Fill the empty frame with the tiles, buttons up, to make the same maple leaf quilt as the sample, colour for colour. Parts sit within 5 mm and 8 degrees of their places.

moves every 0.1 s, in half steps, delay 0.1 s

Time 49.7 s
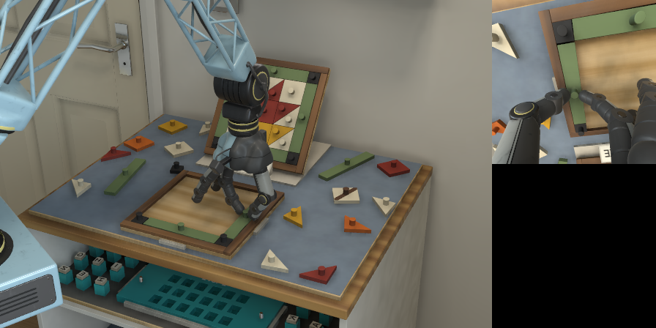C528 R494703586500600501422500563016t500481676i530608669m500520678r470608669e450544525

R494466507i500511493m500500501r500510493
R485478525500496500500i500512492r500512491
R471492542500494500500i500511492m500499500r500511492
R452500568500492500500i500506495r500508494
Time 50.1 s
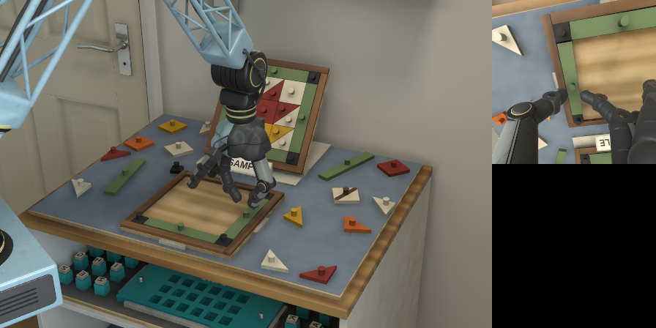C528 R492698589501600501421500561020t500478676i530620662m500521678r470618662e447542526

R440500589500490500500i500504496r500505496
R429500605498486501500
R427500610498486501500i500502498
R426500611500486500500i500504496r500502498
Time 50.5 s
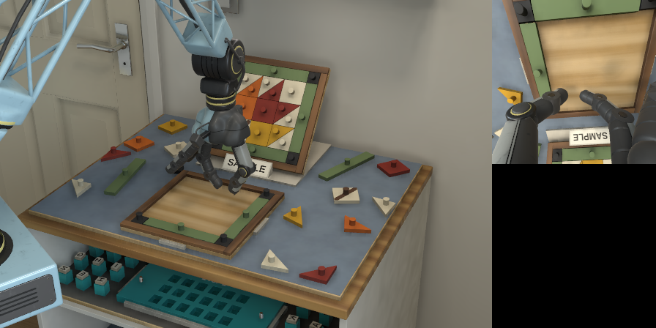C528 R480698607500600500416500555019t500477676i530621660m500520678r470623659e445544538

R425500609502486499500
R423502610501486502500
R427504609501486502500r500503497
R434506596500488500500i500505496
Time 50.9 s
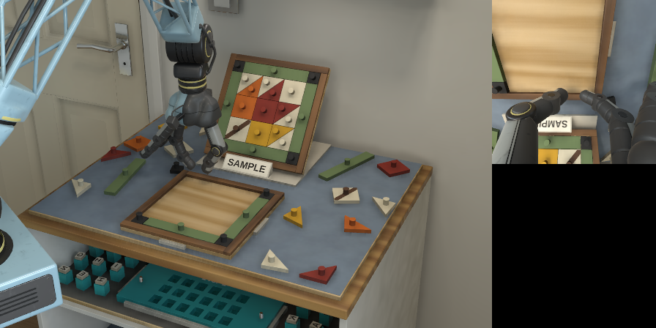C528 R464698630500600500412500547019t500477676i530622660m500520678r470622659e443549552

R446504578500490500500
R462504555i500503497
R476502535503496501500
R489502518
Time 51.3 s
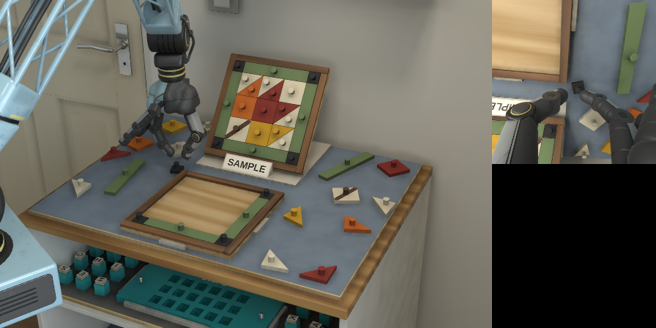C528 R454699645500600499409500541019t500477676i530625656m500520678r470622659e442552560

hold
R500500500500500500500
hold
hold
R500518496500490500500
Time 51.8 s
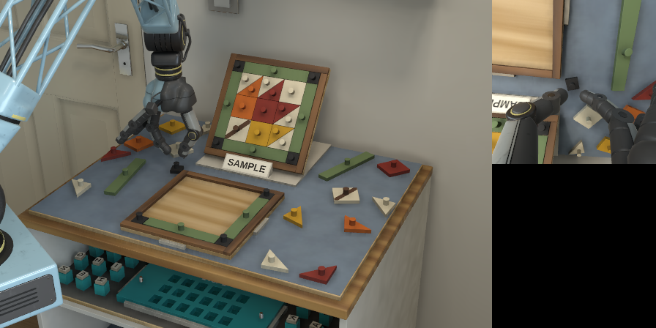C528 R453699646500600500409500540019t500477676i530625656m500520678r470622659e442553561

R501536493500482500500t500501500m500499500r500503497
R502542495500486500500t500505500m500496500
R502530499
R500518500t500505500m500496500r500503497
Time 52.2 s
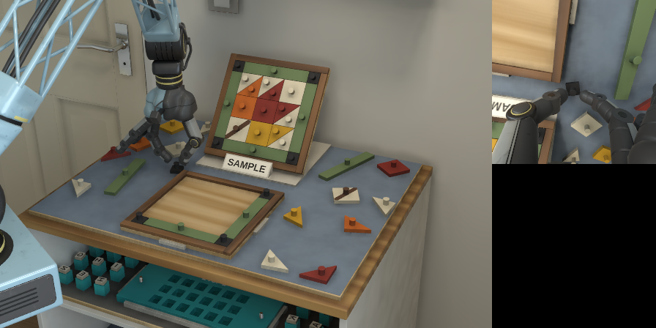C528 R453705645500600500406500533017t500478676i530625656m500519678r470622660e444555562

R500508500t500505500m500496500
R500504500t500501500m500499500
Rt500502499i500496503m500495498r500502498
Ri500493506r500499501
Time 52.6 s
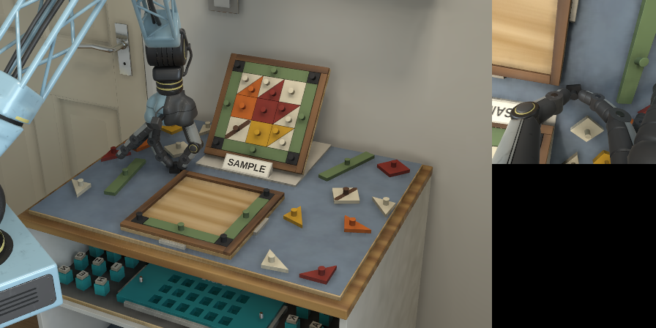C528 R453707645500600500405500533011t500482676i530625656m500517678r470621660e445556564

R500498500t500504499i500493506m500494498r500497502
R500488500t500504499i500493506r500497503
R502476499i500492506r500497502
R503464497i500492506r500495504
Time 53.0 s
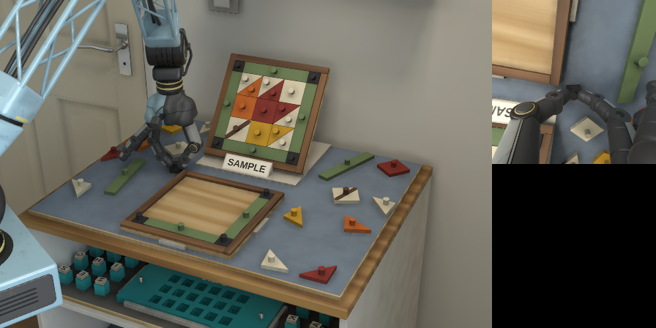C528 R453706646500600500405500533010t500483676i530617663m500516678r470617663e444555562

R505456487500506500500
R519456456500522500500i500495503m500494498r500495503
R535462427500538500500r500499501
R538484421500540500500
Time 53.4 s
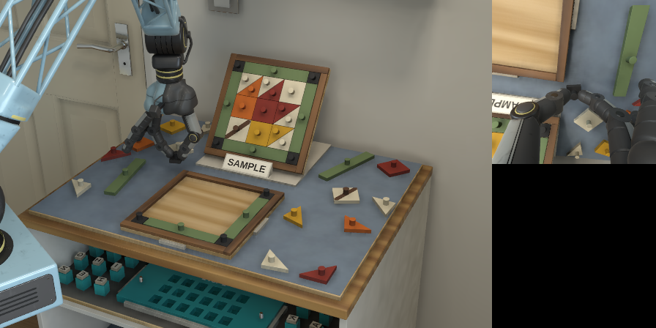C528 R455698642500600500408500538010t500483676i530610668m500516678r470613667e442551557

R529504438500532500500r500498501
R515512466498518501500r500501499
hold
Rr500499500
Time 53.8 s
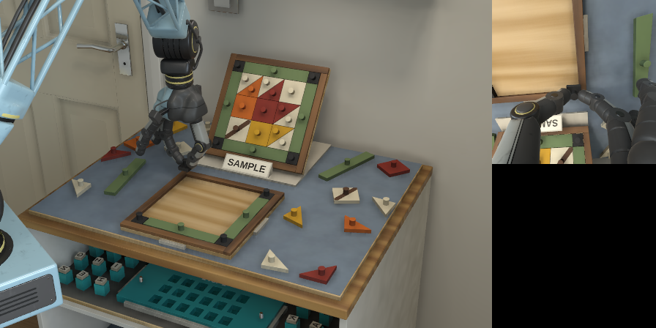C528 R461697629500600500419500558010t500483676i530608669m500516678r470611668e440546550

hold
hold
R502502495500496500500r500497502
R504506489500492500500
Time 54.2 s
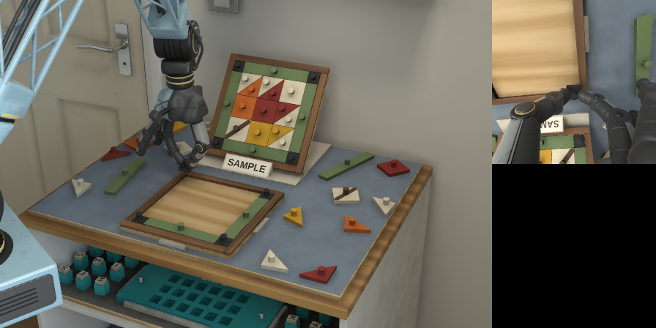C528 R461697629500600500419500558010t500483676i530608669m500516678r470610668e440546550

R503514492
R501522497
R500526500
R500524500
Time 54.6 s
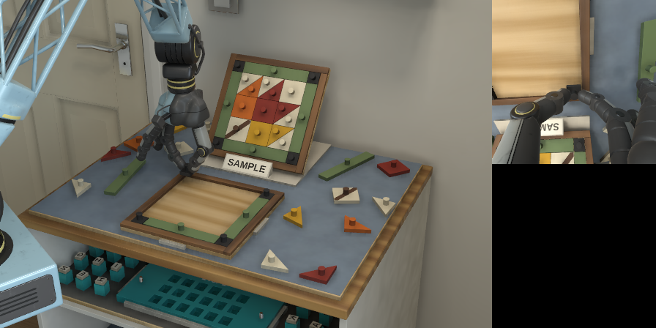C528 R462701628500600500417500555010t500483676i530608669m500516678r470608669e442548551

R498516505
R496508511
R497504508
R499506503
